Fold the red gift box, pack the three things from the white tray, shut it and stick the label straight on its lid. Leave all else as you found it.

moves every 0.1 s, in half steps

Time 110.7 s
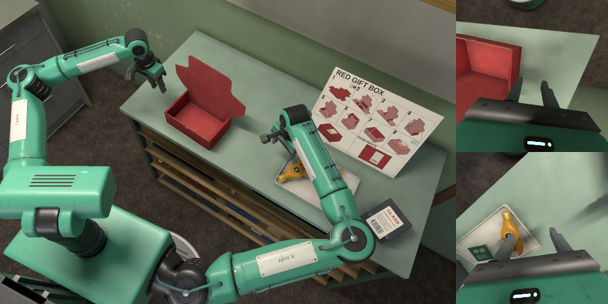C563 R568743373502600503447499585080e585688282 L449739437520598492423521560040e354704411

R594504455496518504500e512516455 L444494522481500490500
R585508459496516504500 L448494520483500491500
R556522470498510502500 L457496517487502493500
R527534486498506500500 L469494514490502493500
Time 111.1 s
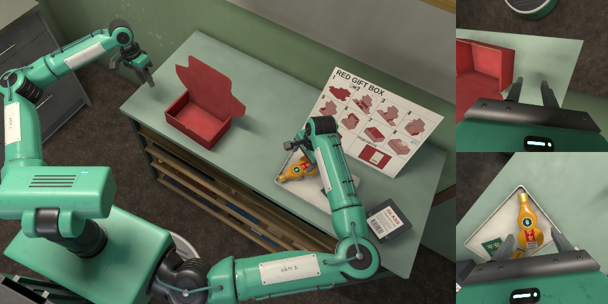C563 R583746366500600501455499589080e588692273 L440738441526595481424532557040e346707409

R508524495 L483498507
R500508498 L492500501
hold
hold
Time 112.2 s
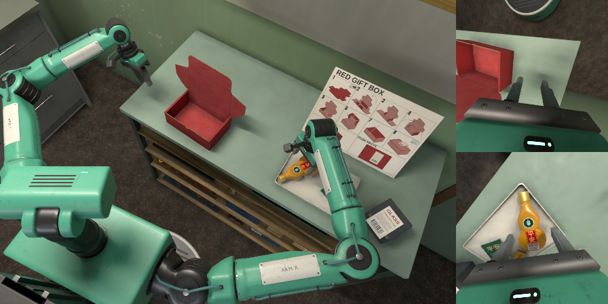C563 R584749365500600500456500590080e588693272 L438737442527594479425534557040e344708408

hold
hold
R502522494
R505544492
R503552492502500500500
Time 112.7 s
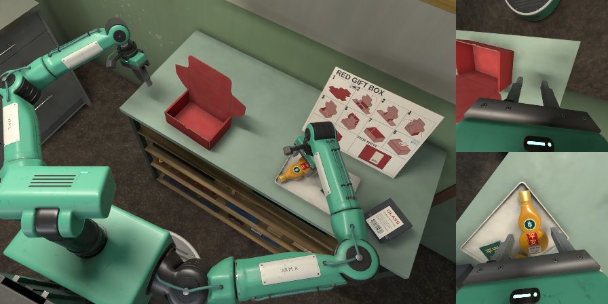C563 R584753364500600500456500590080e589695272 L438737442527594479425534557040e344708408

R500546496e502510502 L498498498
R498526498
R498508500
hold
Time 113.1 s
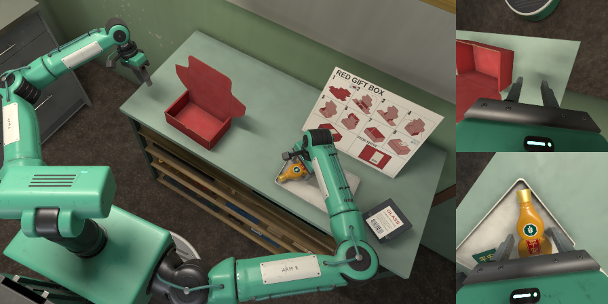C563 R584760364500600501456499590080e589697271 L438737442527594479425534557040e344708408

R498498498500500500482
R498496498
hold
hold
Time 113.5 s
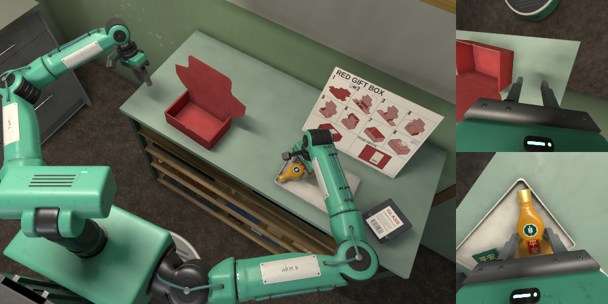C563 R584760364500600501456499590062e589697271 L438737442527594479425534557040e344708408

R498498500500500500480
hold
hold
hold
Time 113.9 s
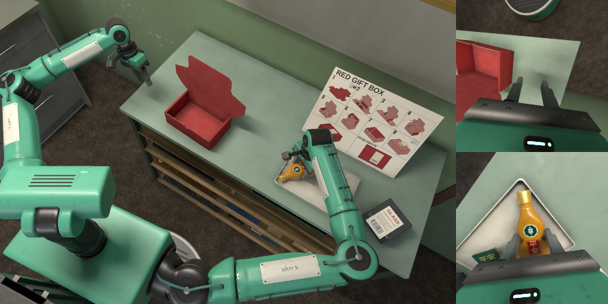C563 R584760364500600501456500590055e589697271 L438737442527594479425534557040e344708408

R500474498
R498446498500498500500
R492418499500496500500
R480406500500492500500
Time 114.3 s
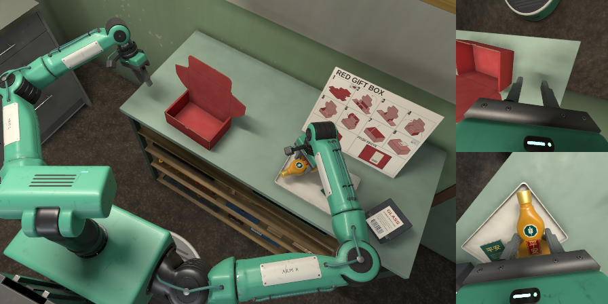C563 R584748364500600500454499589055e589694271 L438737442527594479425534557040e344708408

R450422502500480498500e493470513
R418452502500466500500e492474519
R401474504500456500500e492480527
R397486504500454500500
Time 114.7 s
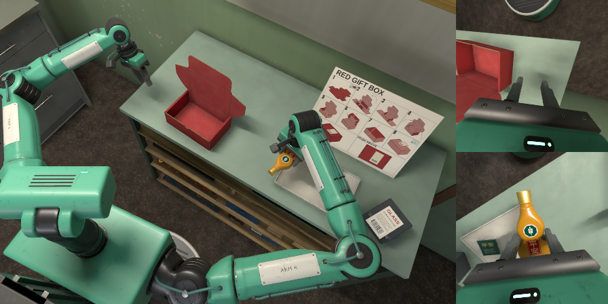C563 R569739365500600500435500576055e587689274 L438737442527594479425534557040e344708408

R397490504500456500500
R399492504500454502500
R403492510500454502500e486482549
R406494517500456502500
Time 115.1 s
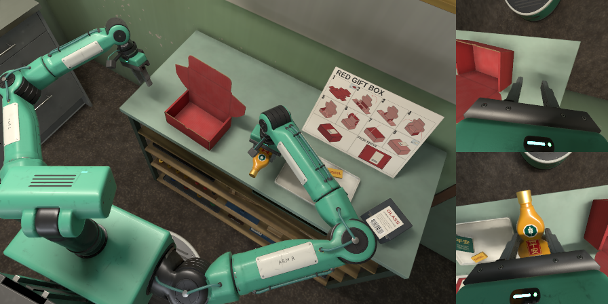C563 R545737367500600500411500546055e585686282 L438737442527594479425534557040e344708408

R414494523500456500500
R417496530500454500500
R423496538500454500500
R428496543502456502500e468490572
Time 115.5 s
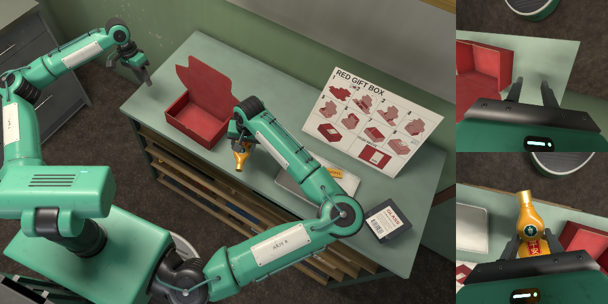C563 R527737375500600500401500513055e580684296 L438737442527594479425534557040e344708408

R432498549502456502500e464492573
R436498553502454500500e460496577
R439500557500454500500e458502577
R441500560500454500500e454504575
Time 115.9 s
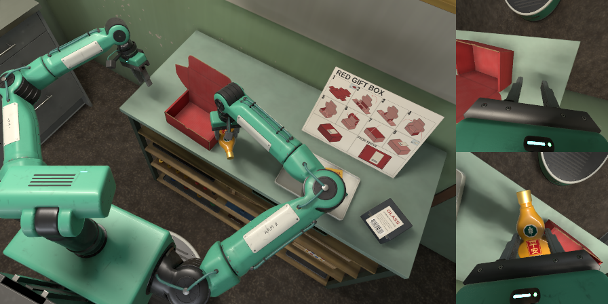C563 R515737385500600500401500483055e572682312 L438737442527594479425534557040e344708408

R441500560502456500500e450506574
R441500560502456500500e451508568
R441498560502454500500e445508568
R441500560502454500500e443512566
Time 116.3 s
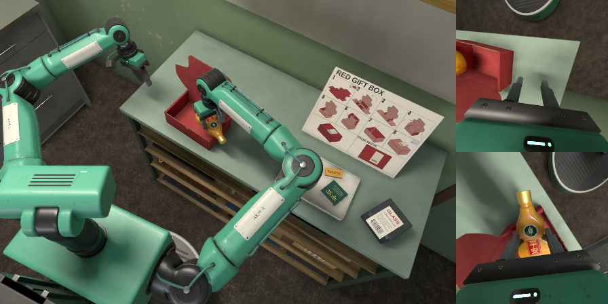C563 R500738401500600500415500447055e560683327 L438738442527594479425534557040e344708408

R441500560502456500500e441512562
R443500558500456502500e437512559
R448500552500460502500e440512551
R461498541502468500500
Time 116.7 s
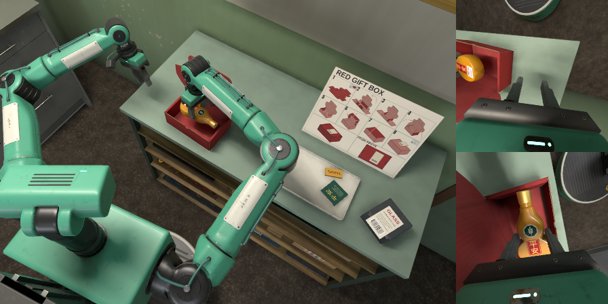C563 R489739412499600499434499425055e547686340 L438738442527594479425534557040e344708408

R478496522502482500500
hold
R502496496502500500500
hold
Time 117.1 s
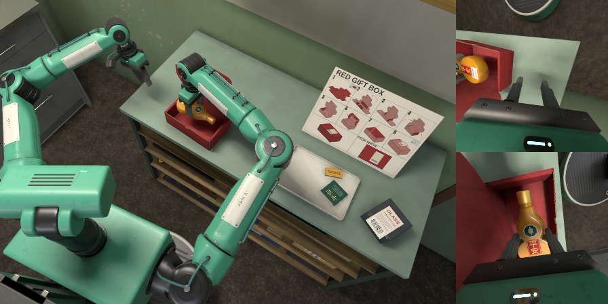C563 R486739415499600500440499420055e544686342 L438737442527594479425534557040e344708408

R500500498
R502520498
R502544498
R504560498
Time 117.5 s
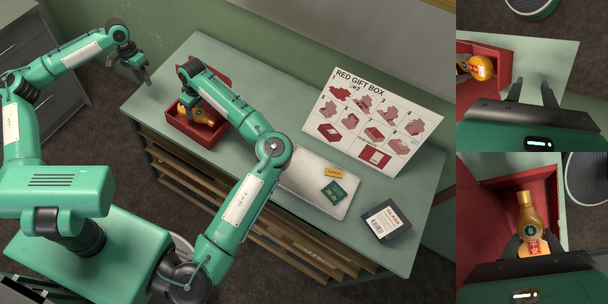C563 R486745415500600500440500420055e545689343 L438737442527594479425534557040e344708408

R504562498e504534506
R502556498e499530508
R502546498e500526506
R502536498e498520506
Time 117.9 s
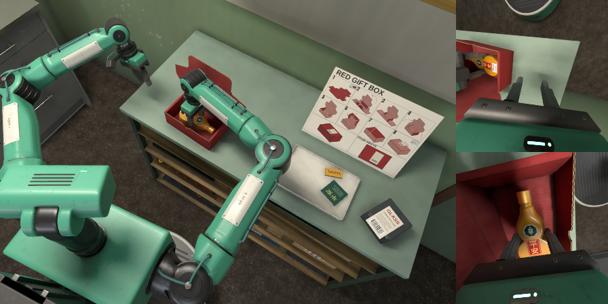C563 R487758416500600500440500420055e545695343 L438737442527594479425534557040e344708408

R502526498500500500518
R500512498
R500504496
hold
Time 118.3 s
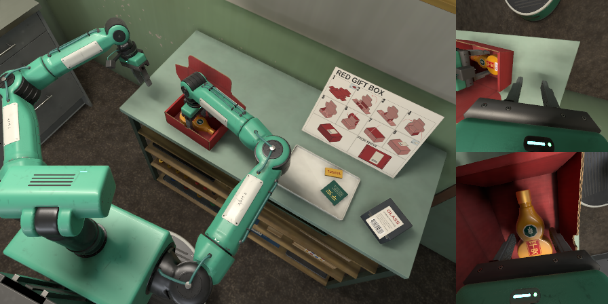C563 R487761416500600500440500420073e545697344 L438737442527594479425534557040e344708408

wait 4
R502498496
hold
R502498498
hold
hold
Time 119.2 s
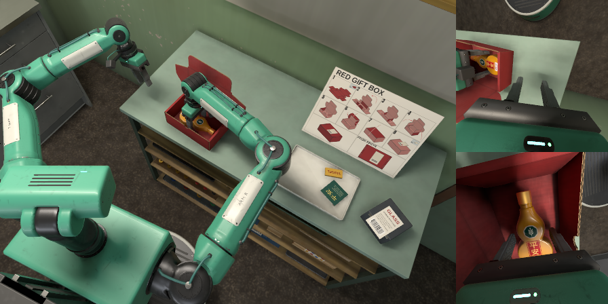C563 R487761416500600500440500420073e546697344 L438737442527594479425534557040e344708408

R500464498
R502430496
R509406491500504500500e501456490
R520408481500510500500e510452481
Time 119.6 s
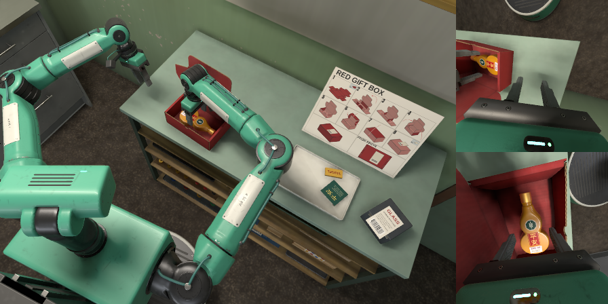C563 R488748415500600500439500421073e546691342 L438737442527594479425534557040e344708408

R543436459500522500500e539466461
R569472437500534500503e567484441
R584492426500540500500e576494430
R584498422500540500500e574498424
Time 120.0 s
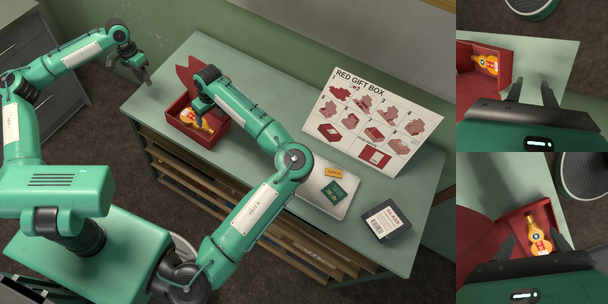C563 R501740404500600500423500437076e558685330 L438738442527594479425534557040e344708408

R580498424500540500500e568502423
R584498424498542500500e565502419
R584500426498540500500e559504416
R586500428500540500503e553506414
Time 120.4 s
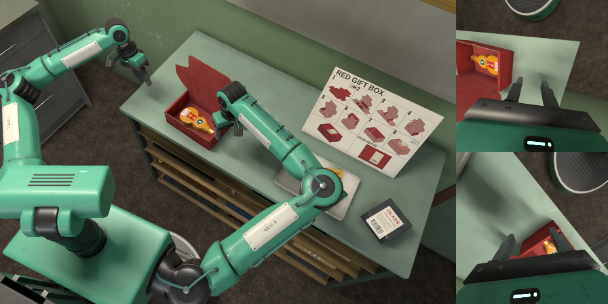C563 R519740388500600500407500463076e573685311 L438737442527594479425534557040e344708408

R588500433500540500500e547510413
R591502435498542500500e541512415
R593504441498540500500e534514418
R597504445500540500500e530518420
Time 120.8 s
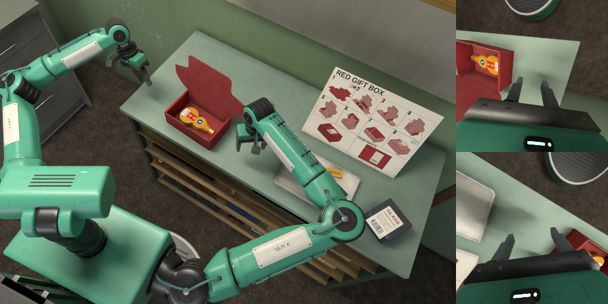C563 R539741374499600500400499493079e583688292 L438737442527594479425534557040e344708408

R600506452500540500500e526520422
R600508456500540500503e520520429
R602508458498538498500e515518437
R601506460498538498500e510516445
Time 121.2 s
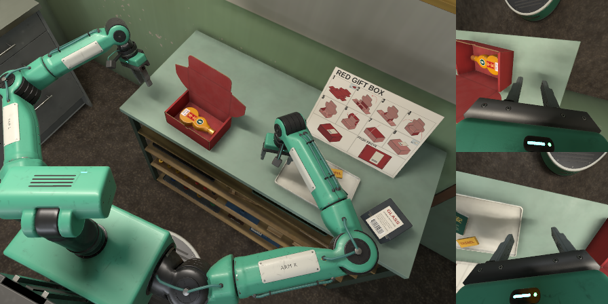C563 R561743364499600500403499523082e588692275 L438737442527594479425534557040e344708408

R599506460500538498500e508518446
R601508460500540498500e506516448
R602508458500540500500
R599508460500538500503
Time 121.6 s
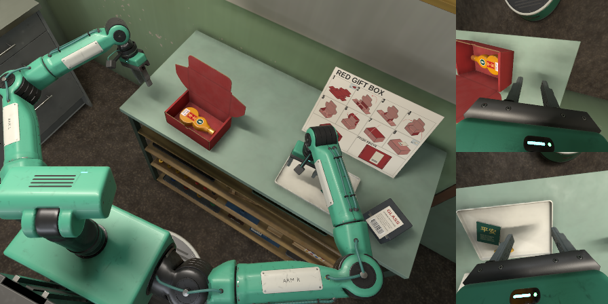C563 R584745356499600501414499550082e589696262 L438737442527594479425534557040e344708408

R601508460500538498500
R599508462500538498504
R597506461500538498500e500506478
R589508463500534498500e499500484
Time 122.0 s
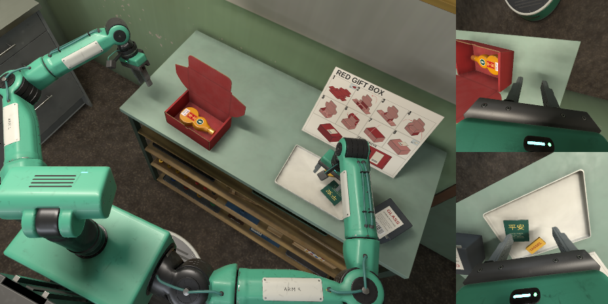C563 R603747348500600501429499571086e589699255 L438737442527594479425534557040e344708408

R558522476500522498500e500506494
R527534488500512500500
R508524495
R500506498
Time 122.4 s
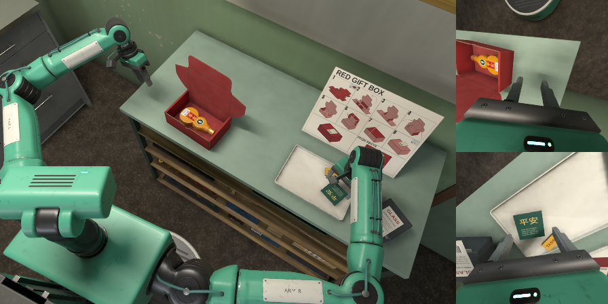C563 R614752344499600501441499580086e589700254 L438737442527594479425534557040e344708408

R496498500
hold
hold
hold
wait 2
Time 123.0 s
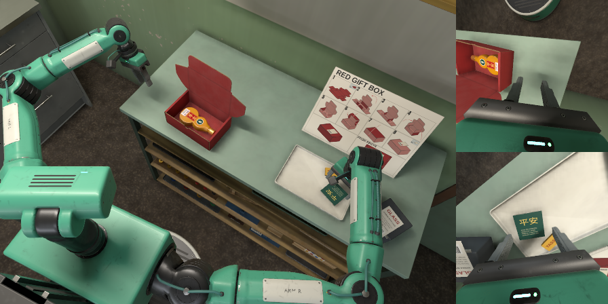C563 R614753344500600501440499580086e590700254 L438737442527594479425534557040e344708408

R494496500
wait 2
R498498500
hold
R498500498
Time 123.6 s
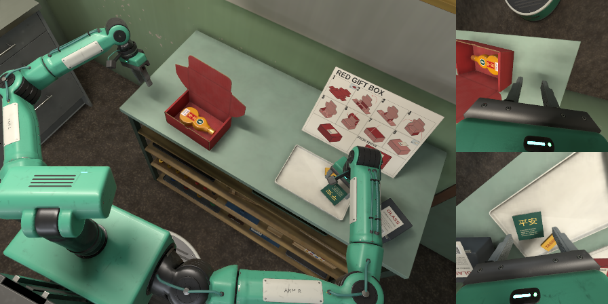C563 R614753344500600501440499580086e590700254 L438737442527594479425534557040e344708408

R502522494
R505546490498500498500
R505554492
R500546496
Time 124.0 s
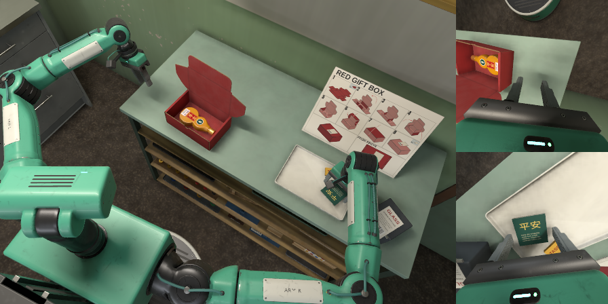C563 R615759343500600500440500580086e590703253 L438737442527594479425534557040e344708408

R500528498
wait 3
R498498498
hold
R498502498
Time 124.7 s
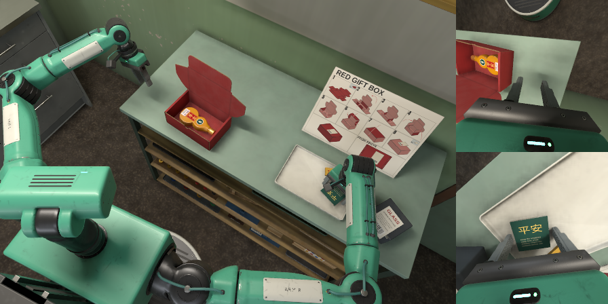C563 R615765343500600500440500580086e590704253 L438737442527594479425534557040e344708408

R498504498
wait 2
R498500498
R498498498498500500497
hold
